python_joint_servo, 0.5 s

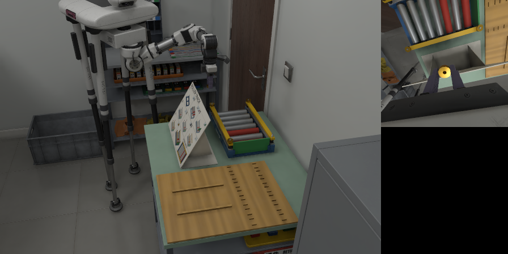R joints -65 113 81 89 -113 -99 -88, 741 150 326, 0 0 -100, 87 -49 0, 27. Torso joints 678. Base. Camera 2028 -976 1169, -67 51 -54, 62 78 -2
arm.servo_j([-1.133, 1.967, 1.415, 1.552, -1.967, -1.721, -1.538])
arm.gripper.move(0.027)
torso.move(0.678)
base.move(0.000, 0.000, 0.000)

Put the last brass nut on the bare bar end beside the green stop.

arm.gripper.move(0.019)
base.move(0.060, 0.094, 0.024)
